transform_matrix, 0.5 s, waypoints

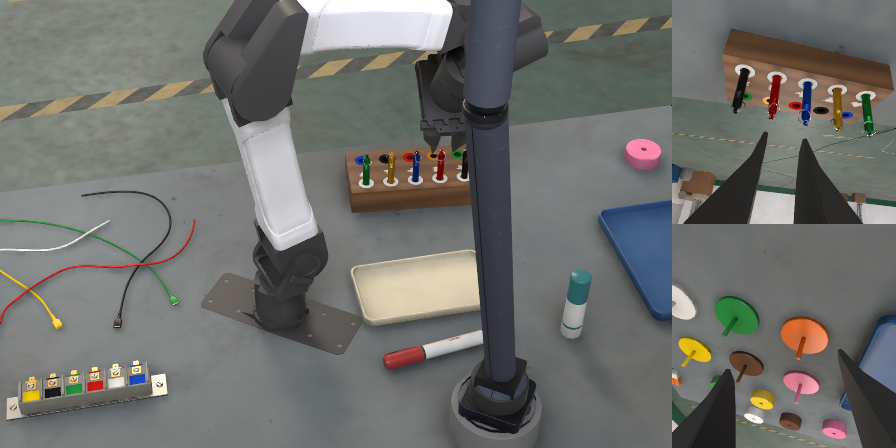R 339 -301 118, 43 1 -90, -71 61 -34, 75. L 304 184 129, 49 33 -80, -54 84 2, 24. Camera -789 -183 1014, 67 32 -66, 43 -90 -1
right matrix: -0.550 -0.715 0.433 0.339 -0.790 0.613 0.009 -0.301 -0.272 -0.337 -0.902 0.118; gripper: 0.075
left matrix: -0.683 -0.539 0.493 0.304 -0.423 0.842 0.335 0.184 -0.596 0.020 -0.803 0.129; gripper: 0.024

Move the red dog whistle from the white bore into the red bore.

left matrix: -0.669 -0.527 0.524 0.307 -0.402 0.850 0.342 0.176 -0.625 0.019 -0.780 0.122
